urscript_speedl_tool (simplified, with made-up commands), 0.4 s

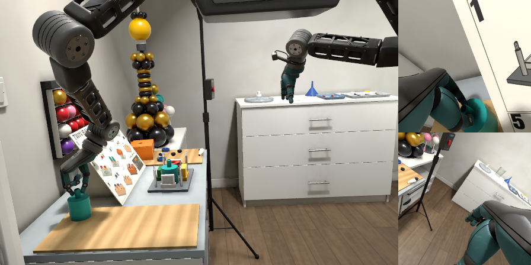R 327 152 1187, 0 100 0, 7 0 100, 96, tips 15 -12 123, 21 106 124, 4 106 125, -13 107 122. L -410 376 934, 0 100 -2, 88 1 47, 8, tips 15 -30 124, 15 -62 126, 6 -44 74, -10 -40 66. Base. Camera 476, -1 22 98, 100 6 0

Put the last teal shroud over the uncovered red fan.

right: speedl(in_tool([0.000, 0.000, 0.000, 0.00, 0.00, 0.00]), a=5)
right: rq_move(0)
right: set_thumb([0.000, 0.000, 0.000])
right: set_index([0.000, 0.000, 0.000])
right: set_middle([0.000, 0.000, 0.000])
right: set_ring([0.000, 0.000, 0.000])
left: speedl(in_tool([0.000, 0.000, 0.000, 0.00, 0.00, 0.00]), a=5)
left: rq_move(255)
left: set_thumb([0.004, -0.031, -0.011])
left: set_index([0.007, 0.035, -0.014])
left: set_middle([0.000, 0.000, -0.008])
left: set_ring([0.000, 0.000, -0.008])
set_base([0.000, 0.000, 0.000])
